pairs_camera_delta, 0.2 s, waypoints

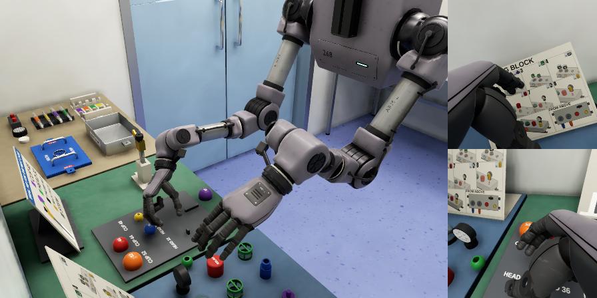R -156 193 1114, 43 90 -2, -80 37 -48, 47, tips 15 16 125, 23 78 125, 5 78 126, -11 40 66, -27 37 59. L -4 164 769, -38 78 49, 69 -11 72, 96, tips 15 12 123, 26 -105 124, 5 -106 125, -16 -106 122, -40 -102 103. Base. Camera 819, -1 -86 -51

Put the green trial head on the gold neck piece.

R: position x=+18 y=+41 z=-21 rotation rx=-5.1 ry=-3.8 rz=-3.7 grip=+1 thumb thumb_x=+0 thumb_y=+0 thumb_z=+0 index index_x=+0 index_y=+0 index_z=+0 middle middle_x=+0 middle_y=+0 middle_z=+0 ring ring_x=+0 ring_y=+0 ring_z=-1 little little_x=+0 little_y=+0 little_z=-1 | L: position x=+0 y=+0 z=+0 rotation rx=+0.1 ry=+0.0 rz=+0.0 | base forward=+0 left=+0 turn_left=+0.0
